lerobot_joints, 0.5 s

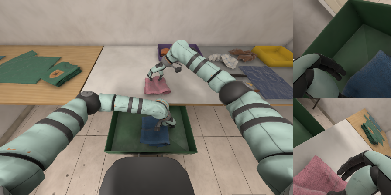R joints 76 33 -48 64 120 -88 -26, 593 -54 908, 1 0 -100, 2 100 0, 33, tips 13 16 104, 18 62 105, 3 62 106. L joints 75 16 -85 91 81 -62 19, 357 -117 752, 0 19 -98, 1 98 19, 45, tips 12 -10 105, 17 -68 105, 3 -68 105. Torso joints 215. Base. Head 0 45. Camera 157 0 1328, 58 0 -81, 0 -100 0
{"right_j1.pos": 75.6, "right_j2.pos": 32.7, "right_j3.pos": -47.7, "right_j4.pos": 63.7, "right_j5.pos": 120.0, "right_j6.pos": -87.9, "right_j7.pos": -26.1, "right_grip.pos": 41, "right_thumb_x.pos": 13.2, "right_thumb_y.pos": 16.1, "right_thumb_z.pos": 104.2, "right_index_x.pos": 17.5, "right_index_y.pos": 61.9, "right_index_z.pos": 105.1, "right_middle_x.pos": 3.4, "right_middle_y.pos": 61.9, "right_middle_z.pos": 105.5, "left_j1.pos": 75.5, "left_j2.pos": 15.7, "left_j3.pos": -84.8, "left_j4.pos": 90.7, "left_j5.pos": 81.4, "left_j6.pos": -62.0, "left_j7.pos": 19.1, "left_grip.pos": 56, "left_thumb_x.pos": 12.5, "left_thumb_y.pos": -10.1, "left_thumb_z.pos": 104.8, "left_index_x.pos": 17.5, "left_index_y.pos": -68.0, "left_index_z.pos": 105.4, "left_middle_x.pos": 3.4, "left_middle_y.pos": -67.5, "left_middle_z.pos": 105.3, "t1.pos": 215.3, "forward.pos": 0.0, "left.pos": 0.0, "turn_left.pos": 0.0, "pan.pos": -0.1, "tilt.pos": 45.1}

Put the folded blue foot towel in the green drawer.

{"right_j1.pos": 66.7, "right_j2.pos": 49.5, "right_j3.pos": -44.5, "right_j4.pos": 87.7, "right_j5.pos": 124.3, "right_j6.pos": -88.5, "right_j7.pos": -19.2, "right_grip.pos": 16, "right_thumb_x.pos": 14.2, "right_thumb_y.pos": 34.1, "right_thumb_z.pos": 100.2, "right_index_x.pos": 17.5, "right_index_y.pos": 48.8, "right_index_z.pos": 103.1, "right_middle_x.pos": 3.5, "right_middle_y.pos": 52.6, "right_middle_z.pos": 103.5, "left_j1.pos": 74.2, "left_j2.pos": 23.8, "left_j3.pos": -82.5, "left_j4.pos": 95.5, "left_j5.pos": 83.9, "left_j6.pos": -59.3, "left_j7.pos": 12.5, "left_grip.pos": 28, "left_thumb_x.pos": 12.5, "left_thumb_y.pos": -22.6, "left_thumb_z.pos": 103.8, "left_index_x.pos": 17.5, "left_index_y.pos": -55.5, "left_index_z.pos": 104.5, "left_middle_x.pos": 3.4, "left_middle_y.pos": -58.2, "left_middle_z.pos": 105.2, "t1.pos": 215.4, "forward.pos": 0.0, "left.pos": -0.2, "turn_left.pos": 0.0, "pan.pos": -0.1, "tilt.pos": 45.1}
